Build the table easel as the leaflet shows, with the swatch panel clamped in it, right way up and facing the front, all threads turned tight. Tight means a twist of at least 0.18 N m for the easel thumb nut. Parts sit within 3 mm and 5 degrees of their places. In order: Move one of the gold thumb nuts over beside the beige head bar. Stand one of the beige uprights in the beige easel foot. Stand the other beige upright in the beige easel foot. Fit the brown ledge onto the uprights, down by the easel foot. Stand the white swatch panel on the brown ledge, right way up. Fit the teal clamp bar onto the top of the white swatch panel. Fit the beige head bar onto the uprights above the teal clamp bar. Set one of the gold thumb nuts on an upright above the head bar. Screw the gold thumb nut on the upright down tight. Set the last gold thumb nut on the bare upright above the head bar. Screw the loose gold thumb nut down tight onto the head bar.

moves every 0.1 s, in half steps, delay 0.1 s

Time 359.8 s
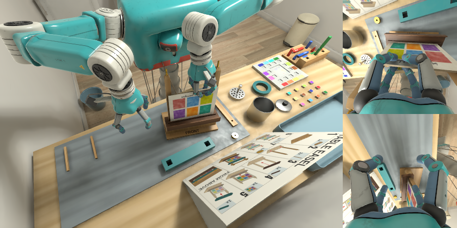C556 R470604320500600500558500582092t500447623i553500623m500553623r447500623e405559351 L527607345516598489445500416022t500518623i517500623m500483623r483500622e574550397

Lm500496500
hold
Lm500501500
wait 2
R510506498500508500500 L499484504t500509500i509500500m500491500r491500500
R522516496500520500500 L498470507t500516500i516500500m500483500r484500500
R539530490500534500500 L497450514
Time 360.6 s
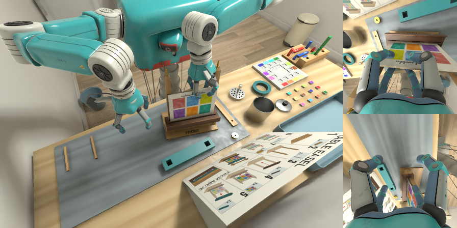C556 R471605320500600500559500580092t500447623i553500623m500553623r447500623e406559351 L527606345516598489445500416036t500525623i525500623m500475623r475500623e574549398

R553540487498544501500 L494440525t500509500m500490500
R558544485498548501500 L490454555
R560544484500550500500 L486478584500498500500
R560544484500552500500 L487490598498490501500
R560546484497552499500e560518484 L493492603498482501500
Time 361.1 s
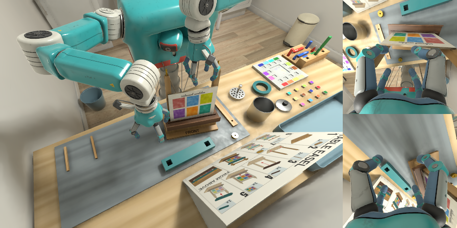C556 R484616316500600501586500551092t500447623i553500623m500553623r447500623e419563345 L525595356516598489445499416065t500540623i539500623m500461623r460500623e577542402

R560546484497550499500e562516488 L504488594499466504500
R560544484497550499500 L514482580500452506500
R560546484500552500500 L526482565498444507500
R560546484500552500500 L532486552498442507500
R560544484497550499500 L541496536498442507500
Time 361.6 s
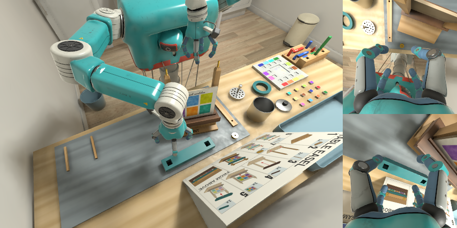C556 R501629311500600500600500505092t500447623i553500623m500553623r447500623e436570342 L527592379515599492477496403066t500540623i540500623m500461623r460500623e585533411

R557540486497546499500 L549506525498442507500
R543532489500538500500 L556514514498442507500e550496531
R528520494500526500500 L563520503498442507500e551502530
R514508497 L567526493498442507500e554510527
L575534483498442507500e556520524
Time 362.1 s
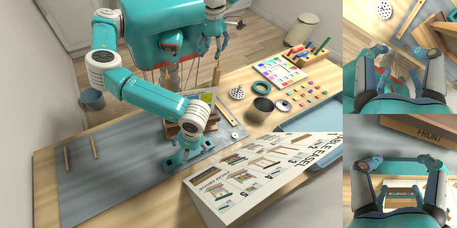C556 R514639307500600501595500467092t500447623i553500623m500553623r447500623e452577343 L541595385511599498531494405066t500540623i540500623m500461623r460500623e598531419

L583542470496442508500e557528522
L590550461496444508500e554534519
L592554454498446507500
L592556449498448507500
L590556444498452505500
